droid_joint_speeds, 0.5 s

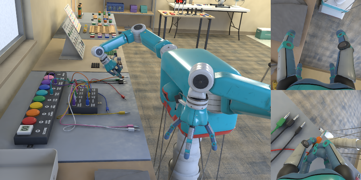R joints 74 92 -88 96 114 -108 -71, 287 -510 861, -67 3 -74, 5 100 -1, 8, tips 0 -7 126, -12 0 96, 0 15 124, 18 0 75. L joints 94 129 -68 131 -59 100 -94, 234 458 1025, 0 0 -100, -50 -87 0, 126, tips 0 73 123, 73 0 123, 0 -73 123, -73 0 123. Torso joints 342. Base. Camera 577 1105 1506, -22 -89 -41, -98 21 6

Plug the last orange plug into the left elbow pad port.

[0.34, -0.17, 0.13, 0.09, 0.01, 0.23, 0.45, 1.00, 0.000, 0.000, 0.000, 0.000, 0.000, 0.000, 0.000, 0.000, 0.000, 0.000, 0.000, 0.000, 0.00, 0.00, 0.01, 0.00, 0.00, 0.01, 0.00, 0.00, 0.000, 0.000, 0.000, 0.000, 0.000, 0.000, 0.000, 0.000, 0.000, 0.000, 0.000, 0.000, -0.002, 0.000, 0.000, 0.000]
